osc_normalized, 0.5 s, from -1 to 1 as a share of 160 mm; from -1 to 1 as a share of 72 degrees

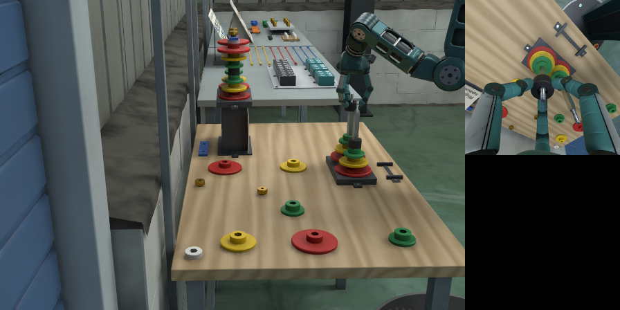R 370 -113 222, -1 1 -100, -41 91 1, 33, tips 0 -26 152, 22 13 152, -21 12 152. Base. Camera 313 1556 650, 24 -91 -35, -97 -25 -1

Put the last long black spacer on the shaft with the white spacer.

[-0.007, 0.002, -0.393, 0.000, 0.000, 0.000, 0.74, 0.000, -0.056, 0.025, 0.071, 0.035, 0.033, -0.076, 0.047, 0.039, 0.000, 0.000, 0.000]
